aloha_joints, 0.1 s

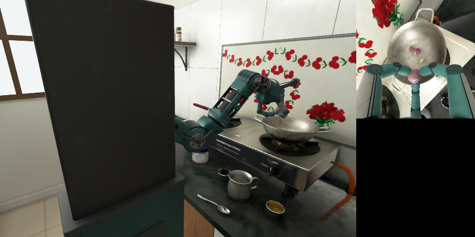R joints 109 51 88 17 -65 158, -104 -651 294, -15 -58 -80, -9 81 -58, 20, tips 0 -19 135, 15 8 136, -16 9 136. Torso joints 615. Base. Camera -448 102 503, 77 -56 -30, -59 -81 0
[1.901, 0.891, 1.542, 0.297, -1.133, 2.764, 0.13, 0.000, -0.019, 0.135, 0.015, 0.008, 0.136, -0.016, 0.009, 0.136, 0.615, 0.000, 0.000, 0.000]

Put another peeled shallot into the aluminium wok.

[1.901, 0.890, 1.545, 0.297, -1.133, 2.764, 0.03, 0.000, -0.016, 0.133, 0.014, 0.005, 0.135, -0.012, 0.004, 0.133, 0.615, 0.000, 0.000, 0.000]
